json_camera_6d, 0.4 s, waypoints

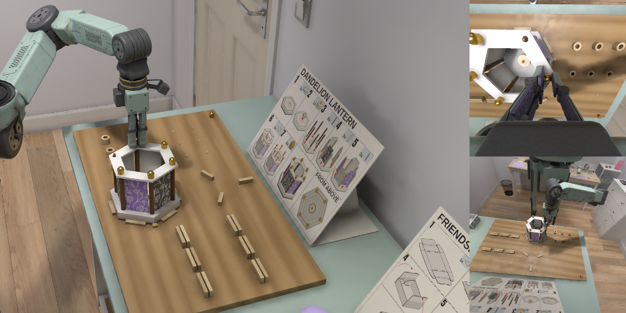R -245 -50 1565, -5 81 58, -36 -56 75, 14. Base. Camera 1054, 5 -81 -58
{"arm": {"position": [-0.245, -0.050, 1.565], "rotation": [-0.932, 0.169, -0.320, -0.358, -0.557, 0.750], "gripper": 0.014}, "base": [0.000, 0.000, 0.000]}

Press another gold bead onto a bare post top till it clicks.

{"arm": {"position": [-0.246, -0.039, 1.573], "rotation": [-0.932, 0.169, -0.320, -0.358, -0.557, 0.750], "gripper": 0.004}, "base": [0.000, 0.000, 0.000]}
